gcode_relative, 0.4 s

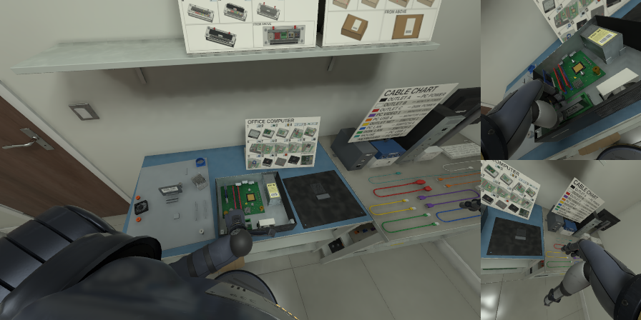R 410 -410 434, 0 0 -100, 100 0 0, 96, tips 15 -12 123, 21 106 124, 4 106 125, -13 107 122, -28 104 102. L 338 118 87, 4 3 -100, -86 -51 -5, 4, tips 15 -38 124, 24 -57 124, 6 -57 125, -10 -43 56, -22 -42 51. Base. Camera 122 28 787, 60 24 -76, 37 -93 0

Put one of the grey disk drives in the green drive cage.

T2 G91 G1 X0.5 Y-0.1 Z-8.1 A0.5 B0.2 C0.0 S0.0
T2 M100 (thumb) 0.8 -1.9 -1.0
T2 M100 (middle) 0.5 0.9 0.1
